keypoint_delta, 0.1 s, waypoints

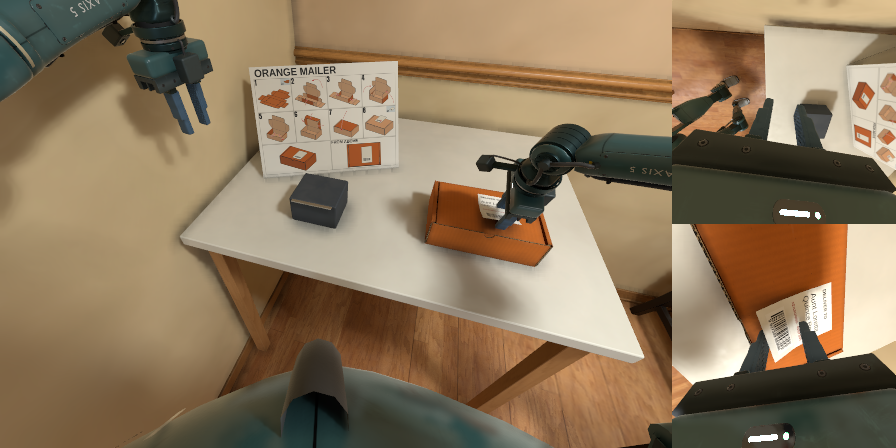R 362 432 451, 10 95 31, 28 -32 90, 42. L -257 245 498, 0 100 1, 45 -1 89, 30. Base. Head -3 46. Camera 528, 0 72 70, 100 0 0

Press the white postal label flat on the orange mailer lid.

R510498530481500442487524462 L500500499500499502500499502 B500500500 E502500
